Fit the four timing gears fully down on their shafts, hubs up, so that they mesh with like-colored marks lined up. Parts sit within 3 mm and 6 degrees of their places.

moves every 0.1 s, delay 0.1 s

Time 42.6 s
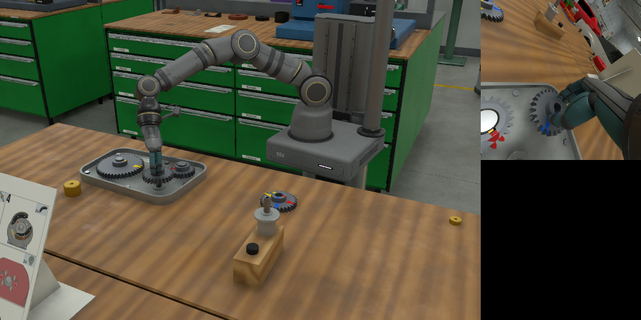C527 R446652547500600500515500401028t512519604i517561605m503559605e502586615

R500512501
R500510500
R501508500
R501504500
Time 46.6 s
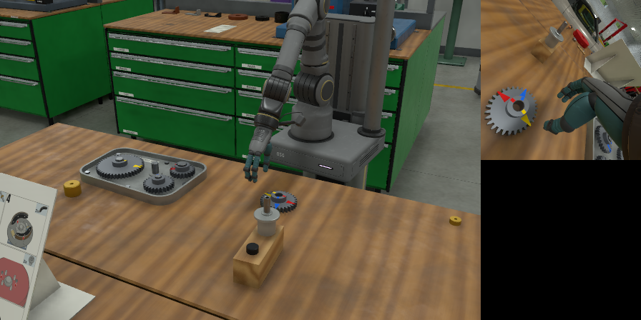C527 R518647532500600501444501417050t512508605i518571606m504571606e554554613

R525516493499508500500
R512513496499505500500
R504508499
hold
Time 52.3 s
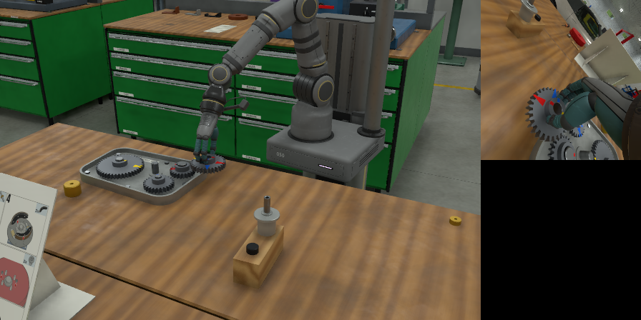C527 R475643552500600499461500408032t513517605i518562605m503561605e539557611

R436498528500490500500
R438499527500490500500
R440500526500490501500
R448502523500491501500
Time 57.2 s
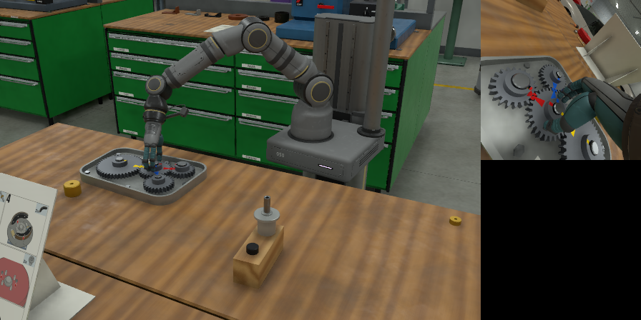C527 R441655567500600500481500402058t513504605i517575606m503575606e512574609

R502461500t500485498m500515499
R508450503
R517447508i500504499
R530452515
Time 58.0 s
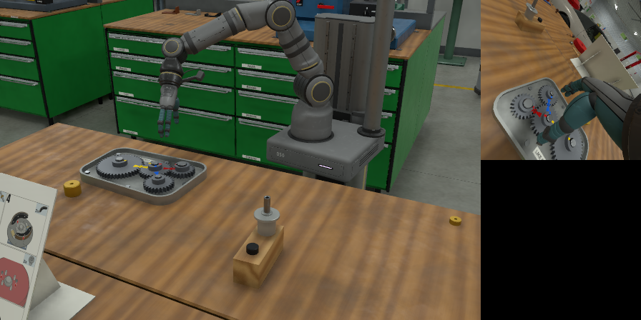C527 R455630574499600500481500402081t513489603i518589604m503589605e528561614

R525492512500500499500
R513496507
R505498503
hold
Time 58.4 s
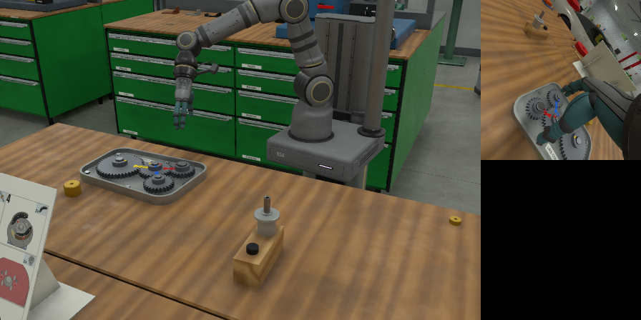C527 R464628578500600499481499402081t513489603i518589604m503589605e538556618

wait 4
R499500500
R498500500
hold
R499500499
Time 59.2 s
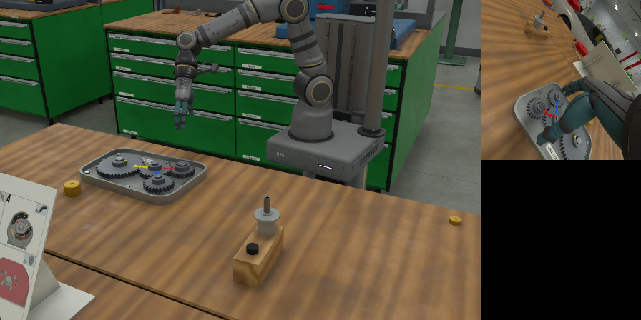C527 R463627578500600500481500402081t513489603i518589604m503589605e538556618

hold
hold
hold
hold
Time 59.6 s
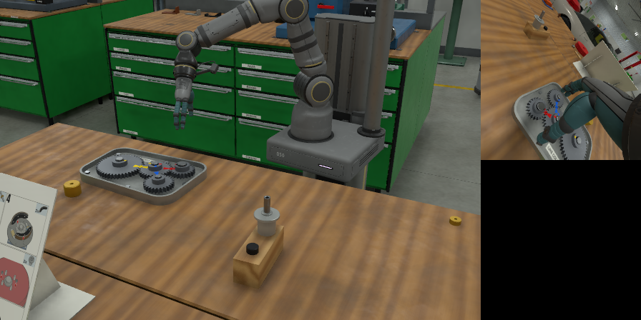C527 R463628578500600500481500402081t513489603i518589604m503589605e538556618

hold
hold
hold
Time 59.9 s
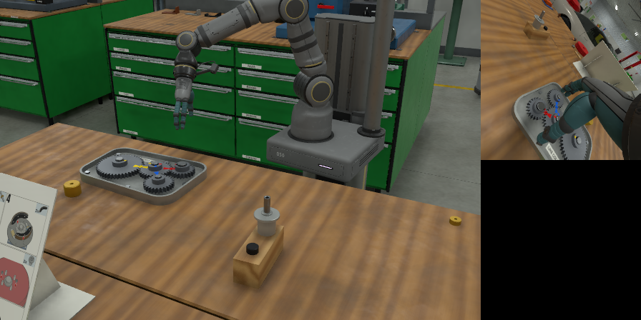C527 R463628578500600500481500402081t513489603i518589604m503589605e538556618

hold
hold
hold
hold
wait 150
done
